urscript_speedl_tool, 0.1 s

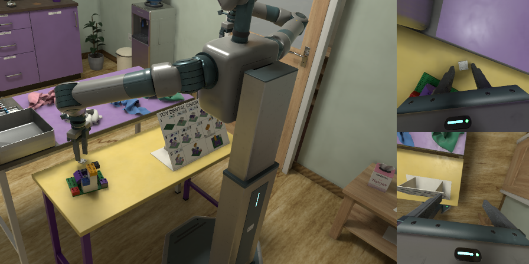R 230 668 1892, 0 100 0, 72 0 69, 128. L -474 1092 1411, 0 100 0, 29 0 96, 52. Base. Camera 1134, 5 54 84, 100 -9 0

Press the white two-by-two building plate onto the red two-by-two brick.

speedl(in_tool([0.000, 0.000, 0.000, 0.00, 0.00, 0.00]), a=5) # right
rq_move(0) # right
speedl(in_tool([-0.003, 0.006, 0.045, 0.00, 0.00, 0.00]), a=5) # left
rq_move(152) # left
set_base([0.000, 0.000, 0.00])
